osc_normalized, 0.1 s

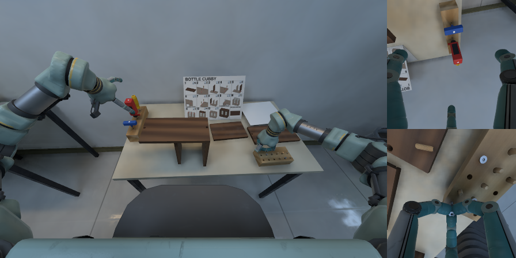R 495 -373 62, 0 0 -100, -100 -9 0, 2, tips 0 -8 131, 8 5 131, -8 4 131. L 574 340 342, 60 10 -79, -36 92 -15, 142, tips 0 89 143, 77 -44 143, -76 -44 143. Base. Head 0 49. Camera 104 0 685, 66 0 -76, 0 -100 0

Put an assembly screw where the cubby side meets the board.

[0.001, 0.004, 0.086, 0.007, 0.001, -0.007, 0.79, 0.000, 0.000, 0.000, 0.000, 0.000, 0.000, 0.000, 0.000, 0.000, 0.000, 0.000, 0.000, 0.000, 0.000, 0.000, -1.00, 0.000, 0.000, 0.000, 0.000, 0.000, 0.000, 0.000, 0.000, 0.000, 0.000, 0.000, 0.000, 0.000, 0.000]
